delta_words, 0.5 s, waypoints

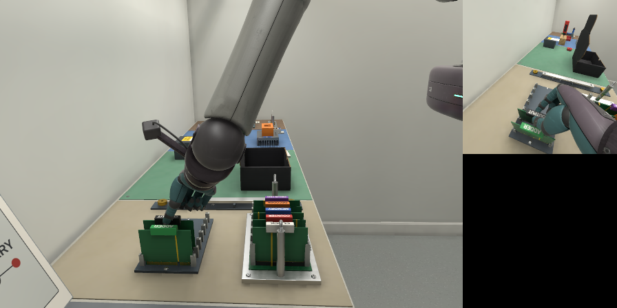R -130 287 585, -50 87 4, 8 0 100, 0, tips 15 35 124, 16 58 126, 6 44 70, -10 40 62, -21 39 56. Base. Camera 385, -1 27 96, 100 3 0

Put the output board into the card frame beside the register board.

R right 10 up 83 away 5 cw 1 close 1t501511497i502489496m500500495r500501495l500501496 B500500500
